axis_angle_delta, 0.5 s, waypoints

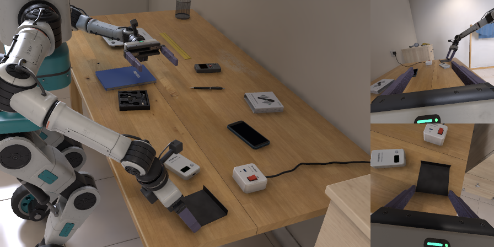R 301 -671 20, 49 9 -87, 18 -98 0, 111. L 433 -99 150, 9 -100 0, -100 -9 0, 127. Base. Camera -45 -1381 817, 35 75 -55, 92 -38 7

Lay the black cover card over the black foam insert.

right position: 1.2 6.2 7.6; rotation: 0.99 0.10 -0.06 11.3; gripper: 10.7
left position: 0.1 -1.0 -0.1
base: 0.0 0.0 0.0
